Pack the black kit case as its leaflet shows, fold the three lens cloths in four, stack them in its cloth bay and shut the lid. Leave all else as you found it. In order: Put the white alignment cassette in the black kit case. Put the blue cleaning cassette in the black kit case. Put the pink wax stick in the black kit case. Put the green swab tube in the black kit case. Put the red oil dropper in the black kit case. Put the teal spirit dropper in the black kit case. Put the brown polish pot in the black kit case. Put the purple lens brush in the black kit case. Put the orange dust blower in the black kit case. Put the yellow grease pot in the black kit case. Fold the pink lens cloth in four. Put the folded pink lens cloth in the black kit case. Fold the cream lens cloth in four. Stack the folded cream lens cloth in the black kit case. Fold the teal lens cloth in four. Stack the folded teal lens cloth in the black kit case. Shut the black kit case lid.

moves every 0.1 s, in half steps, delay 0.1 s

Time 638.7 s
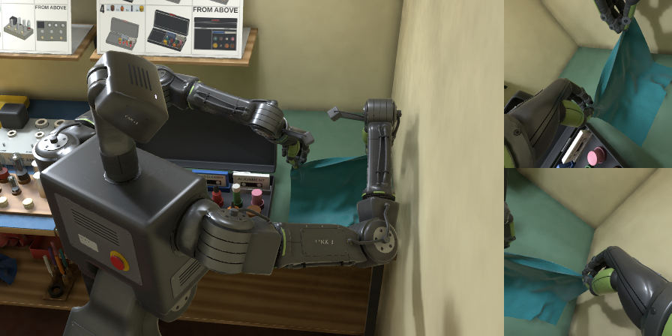C539 R565741556500600501523499597000t516546621i520557625m504554624r487552622l472554609e550727465 L519749560500600500442500419000t517456622i522442625m504447624r488447622l472446609e433695570

hold
R498498500 L498498500
hold
hold
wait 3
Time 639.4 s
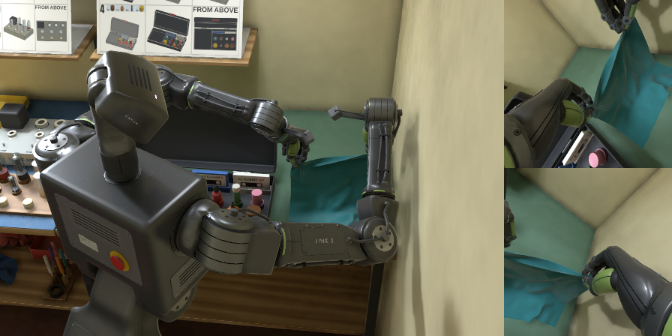C539 R565741556500600501522499598000t516546621i520557625m504554624r487552622l472554609e550726466 L519750561500600500442500419000t517456622i522442625m504447624r488447622l472446609e433695570

hold
R496500499 L498500502
R498504502 L497504504
R499510506 L499510506
R498514510 L498516510
R498520512498500500500 L500520512
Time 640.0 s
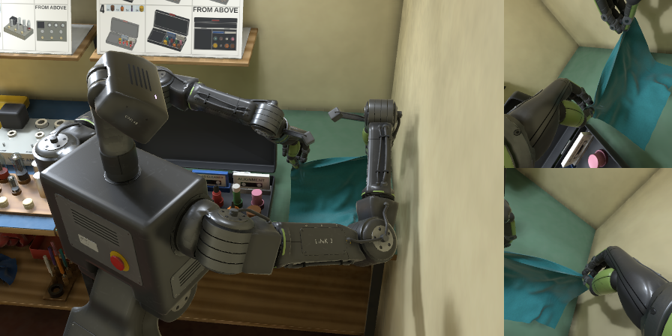C539 R565743557500600501522499598000t516546621i520557625m504554624r487552622l472554609e549727466 L519751562500600500442500419000t517456622i522442625m504447624r488447622l472446609e433696570

R500522512 L502522514
R500524512 L502524512
R500522510 L500524512500502500500
R499522508 L500524510
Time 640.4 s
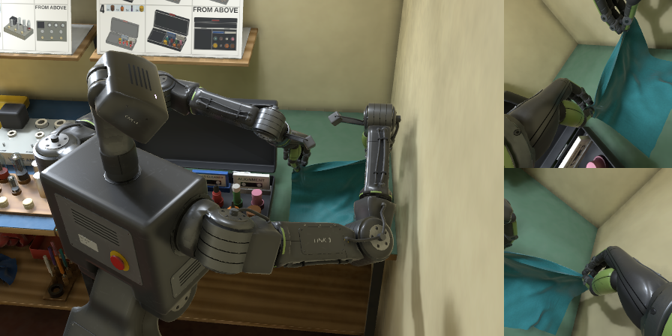C539 R566748560500600500522500598000t516546621i520557625m504554624r487552622l472554609e548728468 L520757565500600500442500419000t517456622i522442625m504447624r488447622l472446609e433699570

R499522506 L501522508e502508498
R498522502 L499520504
R498520498 L498518502
R497512491 L499514496
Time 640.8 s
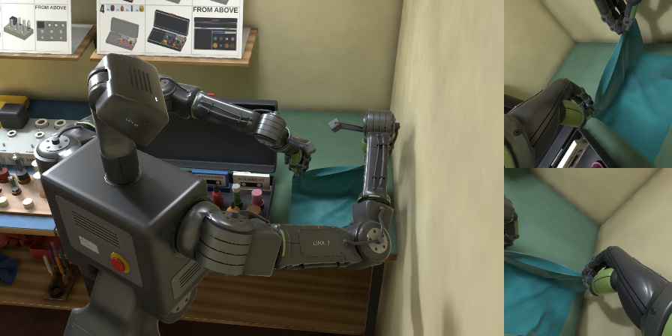C539 R566754561500600500522500598000t516546621i520557625m504554624r487552622l472554609e547731468 L521762567500600500441500419000t517456622i522442625m504447624r488447622l472446609e433702570

R494512485 L498514489
R493510479 L496510485
R494508473 L495508483
R494508473 L495508483
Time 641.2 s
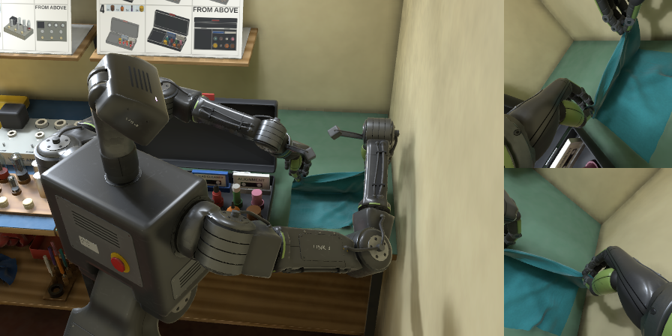C539 R565756557501600500522500598000t516546621i520557625m504554624r487552622l472554609e548733465 L521765565500600500441500419000t517456622i522442625m504447624r488447622l472446609e433704570

R494508473 L495508483
R494510473 L495508483
R494512473e502502472 L497506483
R494514475 L497506481
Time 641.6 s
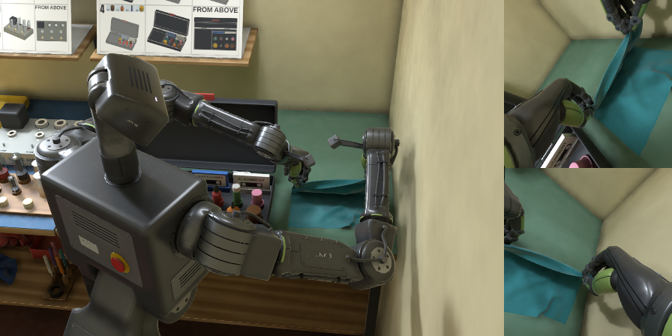C539 R565759551500600500522500598000t516546621i520557625m504554624r487552622l472554609e548736459 L520767561500600500441500419000t517456622i522442625m504447624r488447622l472446609e434705569

R494512475 L495506481
R494516473 L493508481
R494514473 L495504483
R494514475 L495506483
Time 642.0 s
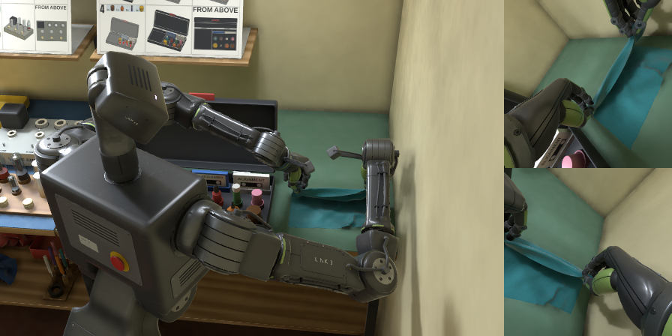C539 R564763546500600500522500598000t516546621i520557625m504554624r487552622l472554609e548737452 L520769557500600500441500419000t517456622i522442625m504447624r488447622l472446609e435706568

R494514477 L495506483
R496516477 L497506483
R495516479 L496506485
R495518479 L494506485
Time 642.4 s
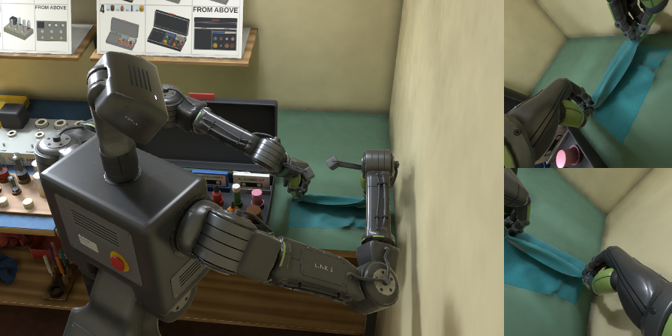C539 R563767541500600500522500598000t516546621i520557625m504554624r487552622l472554609e548738446 L519771554500600500441500419000t517456622i522442625m504447624r488447622l472446609e436707567

R493516481 L494506485
R495516483 L496506487
R496514485 L496504489
R496508489 L497502491
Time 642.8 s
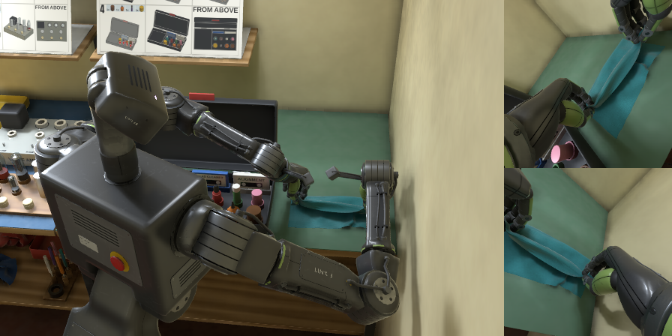C539 R563771537500600500522500598000t516546621i520557625m504554624r487552622l472554609e548740441 L519773551500600500441500419000t517456622i522442625m504447624r488447622l472446609e437709566

R497504493 L497500493
R499500496 L496500497
R498498498
hold
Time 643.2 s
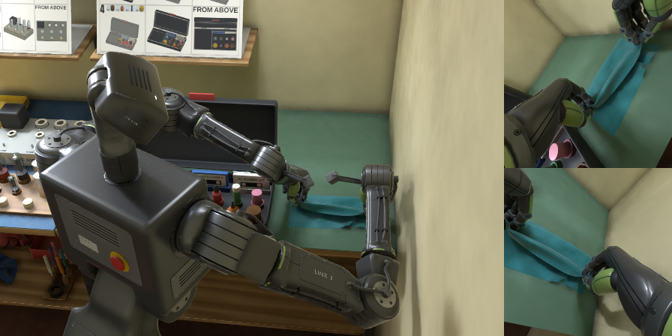C539 R563772536500600500522500598000t516546621i520557625m504554624r487552622l472554609e547740439 L519773550500600500441500419000t517456622i522442625m504447624r488447622l472446609e437709566

hold
R496500499 L498498500
R496502497 L498500498
R497506495 L499502496
R499510494 L497504493500498500500
R497514491 L497506493
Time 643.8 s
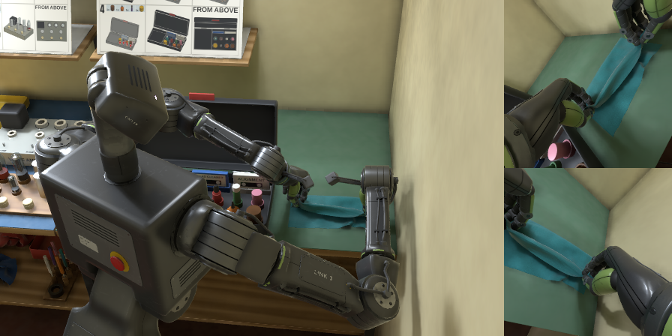C539 R562773535500600500522500598000t516546621i520557625m504554624r487552622l472554609e547740439 L519774550500600500441500419000t517456622i522442625m504447624r488447622l472446609e438710566

R497516491 L499508494
R497514491 L499508494
R499514494 L499508494
R497512495 L499506496
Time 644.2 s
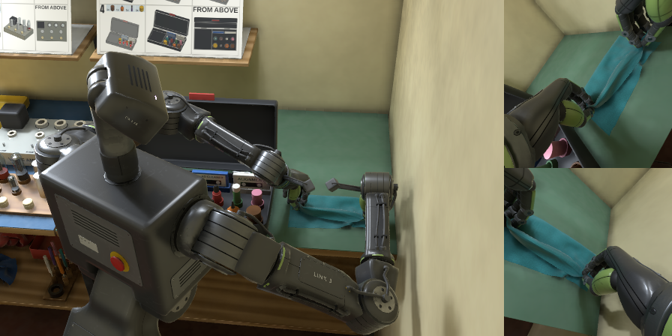C539 R562776534500600500522500598000t516546621i520557625m504554624r487552622l472554609e547741436 L519776548500600500442500419000t517456622i522442625m504447624r488447622l472446609e438711565

R497510495 L497504495e505498497
R496506497 L496502497
Rt501511496
R496500497t501506498i500492497m500499500r500501500l500501500 L496500497t500492497i499508498m500501500r500499500l500499500
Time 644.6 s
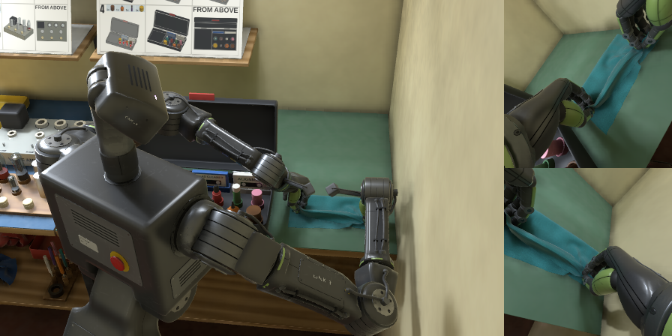C539 R562779533500600500522500598000t516546621i520557625m504554624r487552622l472554609e546742435 L519777547500600500442500419000t517456622i522442625m504447624r488447622l472446609e439711564

R497498495t500496501i500498499m500503501r500506500l500505500 L495500495t499504501i499501500m500495501r500494500l500494500
R497496493t499489503i500502500m500506501r500508499l499508500 L495498495t498511502i499497500m500492501r500492500
R497496493t499486503i500505500m500508501r500508499l500506500 L495496495t498514502i499495500m500491501r500492500l500494500
R497498495r500505500l500506500 L495496495t499513502i500493501m500492501r500493500l500493500
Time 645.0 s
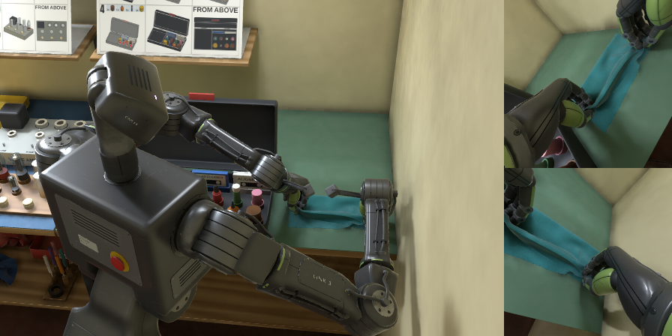C539 R562779532500600500522500598000t516542622i521556624m504557624r487557622l472559609e546742435 L519778547500600500442500419002t516459623i521442625m504443625r488443621l472441609e439711564

R497498495t500493501i500504501m500504501r500504500l501505500 L493498495t500508501i500494501m500494501r500493500l500492500
R497496495t500497500 L493498495i500496500l500493500
R497496493t500497500i500503500m500502500r500503500l500503500 L495498495t500504500i500496500m500496500r500495500l500494500
R495498493 L495498495
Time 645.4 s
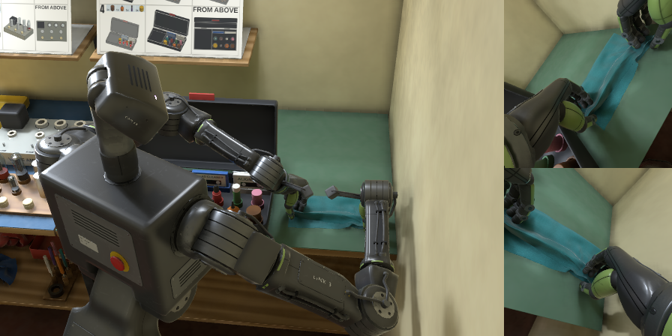C539 R562779531500600500522500598017t515531624i521563626m504563625r487563621l473565609e546742434 L518777546500600500442500419022t515472624i521435626m504434626r488434621l472433609e439711565

R495498495t500497500i500503500m500503500r500503500l500502500 L495498495t500505500i500496500m500496499r500496500l500496500
R497498495t500498500l500502500 L493498495i500497500m500497500r500497500
R497498495t500497500i500503500m500503500r500503500l500503500 L493498495t500504500i500495500m500496500r500496500l500496500
R497496493i500502500 L495498495t500503500r500497500
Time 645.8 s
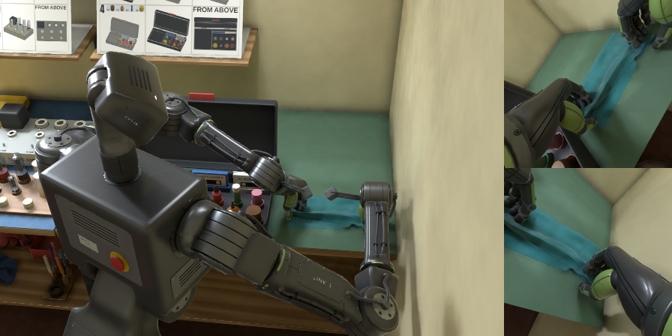C539 R562779530500600500522500598023t515528624i521566625m504566625r487566621l473568609e546741432 L517777545500600500442500419031t515476624i521431625m504430625r487430621l472428609e439712565

R497496493t500497500i500503500m500503500r500503500l500503500 L495498495t500504500i500496500m500496500r500496500l500495500
R497498495 L495498495i500497500r500497500
R495498495t500497500i500503500m500503500r500503500l500503500 L495498495t500505500i500496500m500496500r500496500l500496500
R497496495 L493498495r500497500
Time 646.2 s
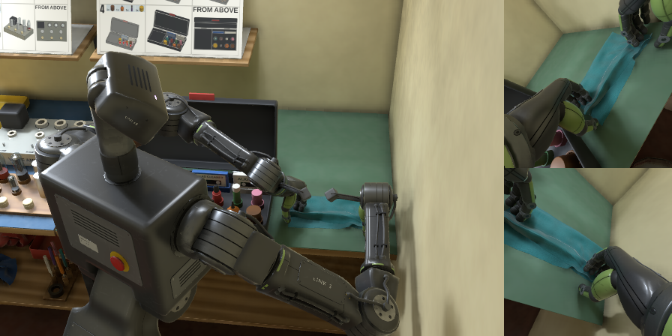C539 R562780529500600500522500598028t515525624i521569625m504569625r487569621l472571609e546741431 L516777544500600500442500419039t515480624i521426626m504426625r487425622l472423609e439712565

R497496495 Ll500498500
L496496497
R496498497
hold
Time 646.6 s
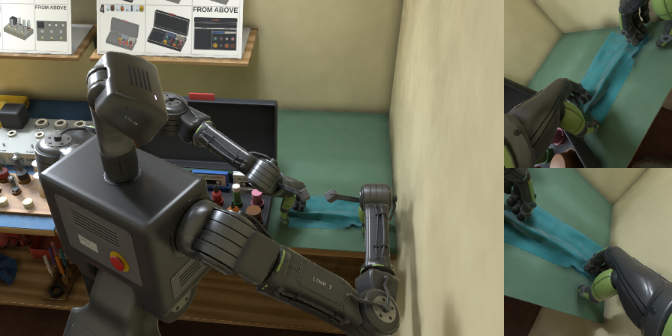C539 R561779528500600500522500598032t515523624i521571625m504571625r487571621l472573609e546741430 L516777543500600500442500419046t515484624i521423626m504423625r487423621l472420609e439712565

hold
R498494500 L496496499
R496492497 L498494500
R496486497 L498488502
R495484495 L498482502t500499500
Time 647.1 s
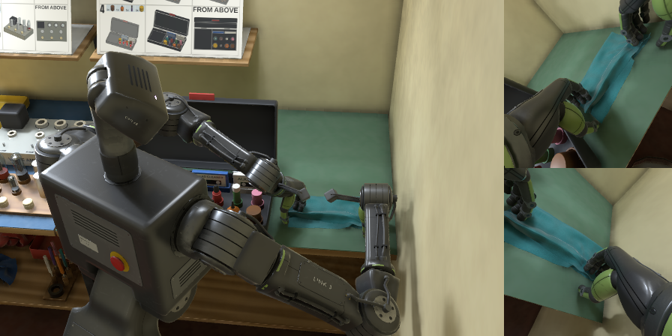C539 R561779528500600500522500598032t515523624i521571625m504571625r487571621l472573609e546741430 L516777543500600500442500419046t515484624i521423626m504423625r487423621l472420609e439712565

R493478493500502500500 L498480502500502500500
R491472491500504502500 L500478500t501498500i500501500m500501500r500505500l500505500
R490466486502506502500 L502474500500502500500r500501500l500502500
R488464484502508502500 L504474501500504500500r500502500l500502500e504480501
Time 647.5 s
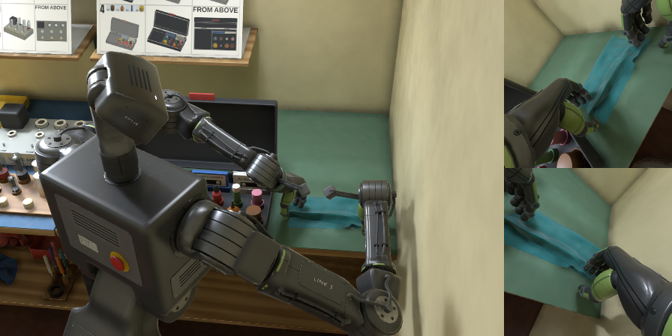C539 R560775527499600500523500597032t515523624i521571625m504571625r487571621l472573609e547739429 L516773543500600500441500419045t515483624i521423626m504423625r487423622l472421609e438710565

R485464481501510504500 L504476499500504500500t500495500i500503500m500502500
R483468477503512509500 L504480499500504500500t500497500i500503500m500503500r500502500l500501500
R482472475504516513500 L506484499500506500500t500494499i500504499
R480478471506518515500 L508488499498506500500t500499500i500502500m500503500r500502500l500502500
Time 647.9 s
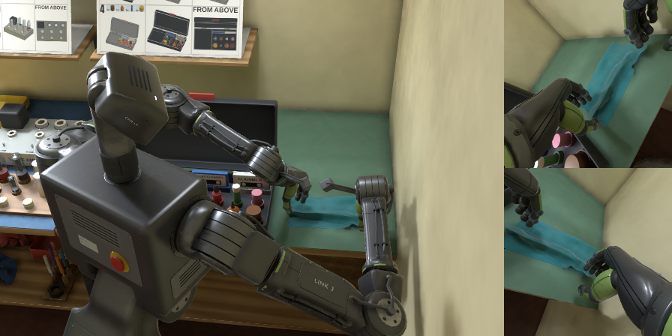C539 R558768523496600502531499595032t515523624i521571625m504571625r487571621l472573609e548736425 L517769543500600500439500421039t515479624i521426626m504425625r487425622l472423609e439706566

R481482469507520517500 L509492497498506500500t500497500i500502500m500501500
R481486467509520520500 L511494496500506500500t500500501m500502500r500502500l500503500
R481488467509520520500 L511494496500508500500t500496500i500502500
R479488468509520520500 L511494498498508500500t500501500i500501500m500501500r500502500l500502500
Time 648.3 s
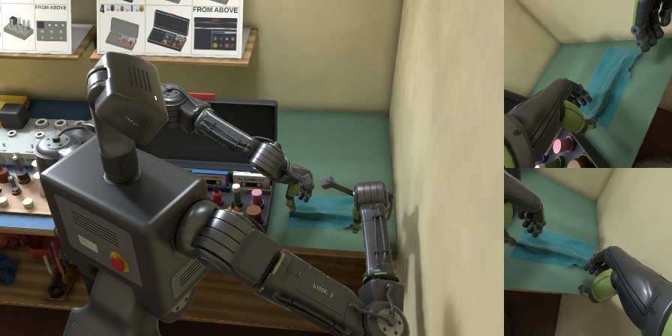C539 R554764516484598509544499590032t515523624i521571625m504571625r487571621l472573609e547733416 L520767543499600499435499424033t515477624i521428625m504428625r487428621l472425609e439706565

R481490469511520520500 L511496498498506500500t500496499i500503500m500502500
R484494471513520518500e486464445 L513498496500506500500t499500500i500501500m500501500r500502500l500502500e511512494
R488496472515518519500e484468447 L515500494500506500500t500495499i500502499e510520489
R488498474515516519500e478482450 L515502494500506500500t500499500i500502500m500503500r500502500l500503500e510520489
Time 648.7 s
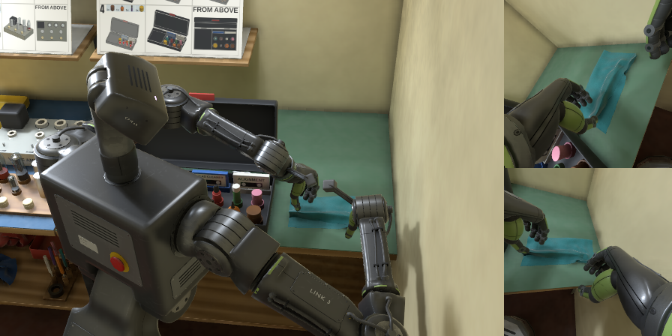C539 R550762510472594520558499582032t515523624i521571625m504571625r487571621l472573609e544727404 L523767542499600498431498427029t515474624i521431625m504430625r487430621l472427609e440706564

R490500474517516521500 L515502496500504500500t500496500i500503500m500502500e508520489
R490500474517516519500 L513500496498504500500t500500501m500503500r500502500l500502500e508520489
R490502472515516519500 L513500496498506500500t500496499r500502500e508520489
R490500472515516519500 L513502494500506500500t500501500i500499500m500501500r500502500l500502500e510516487
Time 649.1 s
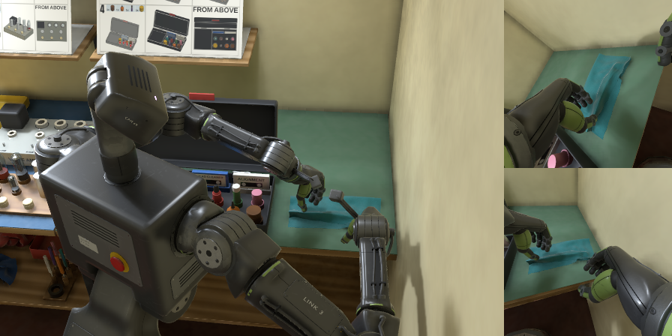C539 R548762505463586536568498574032t515523624i521571625m504571625r487571621l472573609e537727394 L527767541498600498429497430024t515472624i521433625m504432625r488432621l472430609e442711562

R492500474517516519500 L515502494500504500500t500496499i500502499m500501499
R494502477519514519500 L515504496500504502500t500503501i500499500m500501500r500502500
R496504477520514517500 L515508496t500497500i500502500m500502500
R497504479520514517500 L513510494t500501501i500501501l501501500
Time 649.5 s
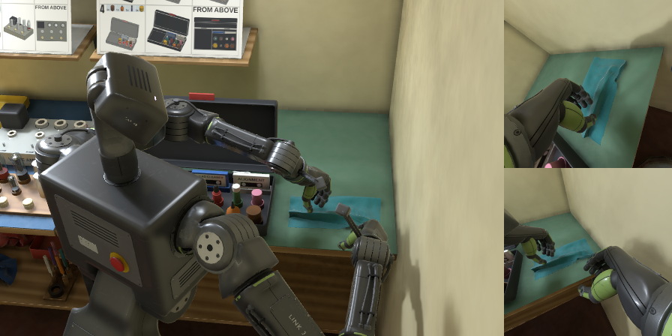C539 R546762500456574551576500565032t515523624i521571625m504571625r487571621l472573609e525736388 L530768540497600497426496433021t515470624i521434625m504434625r488434621l472432609e444713560

R497504481520512515500 L511510496498500500500t500496499i500501500
R498502486516510513500 L511508496t500501500i500499500
R498500489511506510500 L507506497i500501500
R497498493507504505500 L502502498500500500500
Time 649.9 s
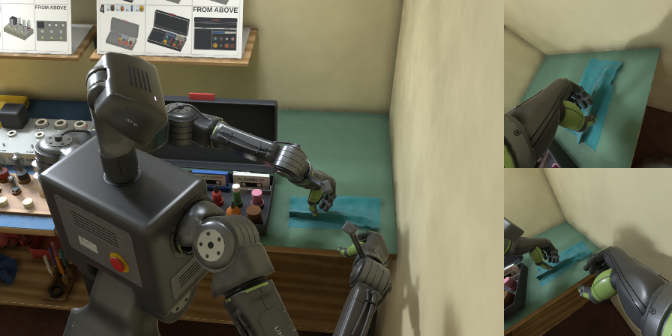C539 R546763497454561565582500557032t515523624i521571625m504571625r487571621l472573609e513742384 L533771539497600496426495433019t515469624i521435625m504435625r488435621l473433609e446714557

L500500500i500501500
R496498499502500500500
hold
hold
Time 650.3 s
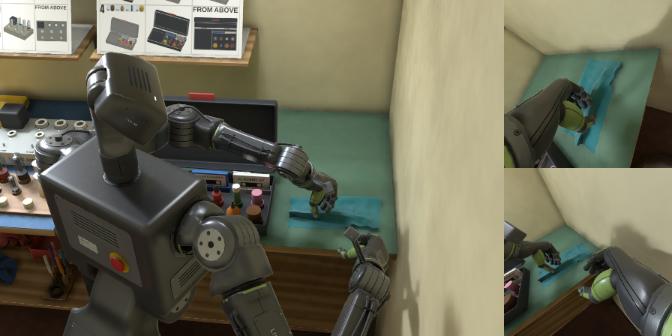C539 R546763496454557568583500556032t515523624i521571625m504571625r487571621l472573609e511744384 L534772539496600496426495433020t515470624i521436625m504435625r488435621l473433609e447715556

L498504498
L496510497
L496512497
L497510495e503516492
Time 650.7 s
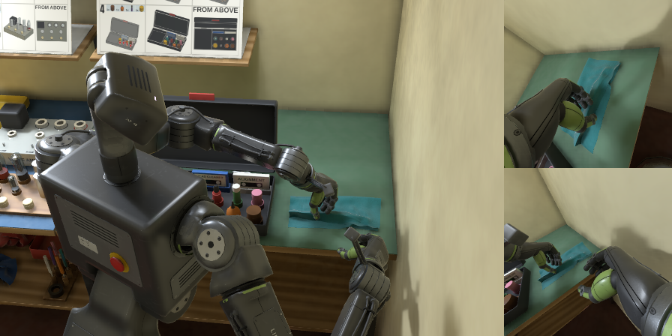C539 R546763496454557568583500556032t515523624i521571625m504571625r487571621l472573609e511744384 L534773539496600496426495433020t515470624i521436625m504435625r488435621l473433609e447715556

L497510493e504522490
L497510493e502522490
L497508493e501516492
L497506493
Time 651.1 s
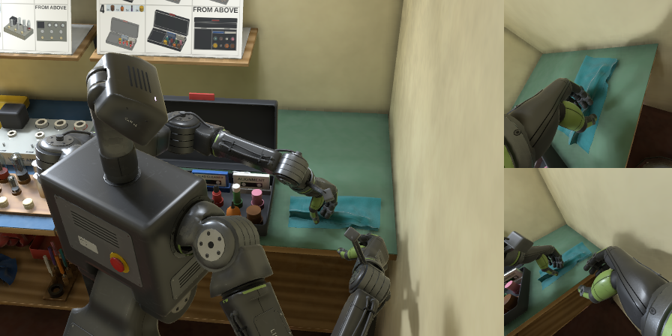C539 R546763496454557568583500556032t515523624i521571625m504571625r487571621l472573609e511744384 L534776538496600496426495433020t515470624i521436625m504435625r488435621l473433609e447719555

L495506493
L497504493
L497504495
L497502495
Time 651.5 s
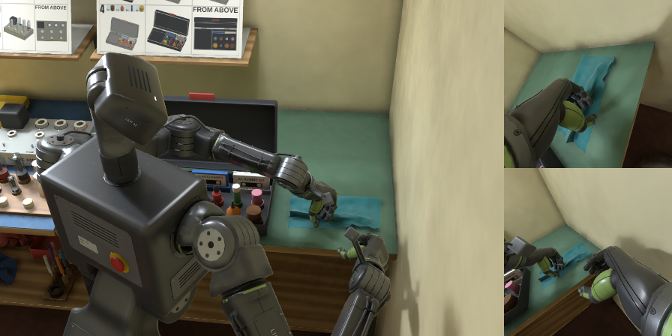C539 R546763496454557568583500556032t515523624i521571625m504571625r487571621l472573609e511744384 L534777536496600496426495433020t515470624i521436625m504435625r488435621l473433609e447721554

hold
L498498500
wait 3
L498500500
L498502500
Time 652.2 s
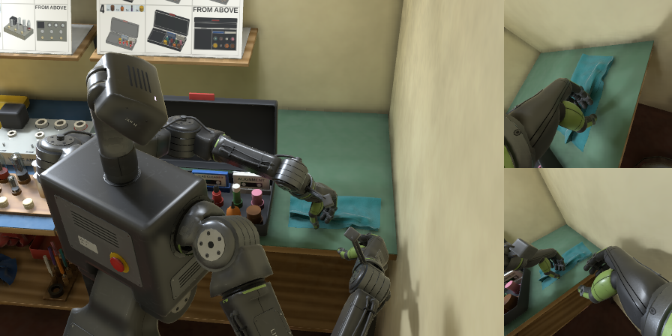C539 R546763496454557568583500556032t515523624i521571625m504571625r487571621l472573609e511744384 L534778536496600496426495433020t515470624i521436625m504435625r488435621l473433609e447721554

L496502499
L496502497
L497502495
L495502493
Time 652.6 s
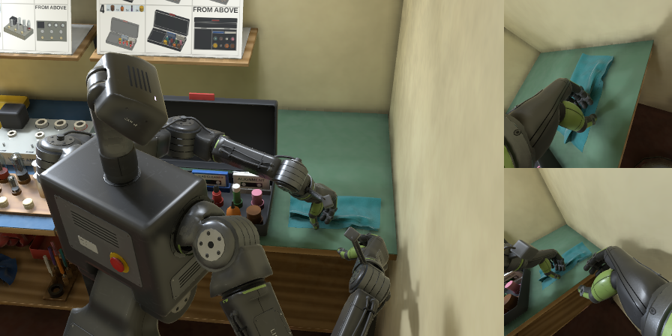C539 R546763496454557568583500556032t515523624i521571625m504571625r487571621l472573609e511744384 L534779536497600496426495433020t515470624i521436625m504435625r488435621l473433609e447722554

L495500491m500500501
L497500491
L497502491
hold
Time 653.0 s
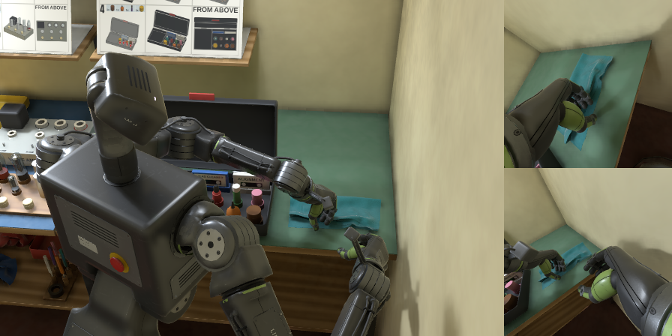C539 R546763496454557568583500556032t515523624i521571625m504571625r487571621l472573609e511744384 L534779535497600497426495433020t515470624i521435625m504436625r488435621l473433609e447722553

L497502495
hold
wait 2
L498500502m501499501
L497500504
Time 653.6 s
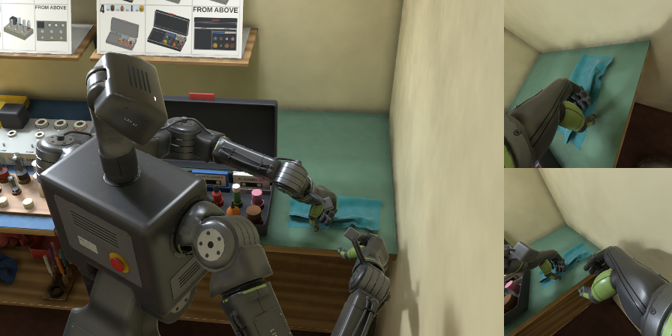C539 R546763496454557568583500556032t515523624i521571625m504571625r487571621l472573609e511744384 L534779534497600497426495433020t515470624i521435625m504436625r488435621l473433609e447722553

L499500508
L500500512m500498501
L500500514
L499500516m499497501
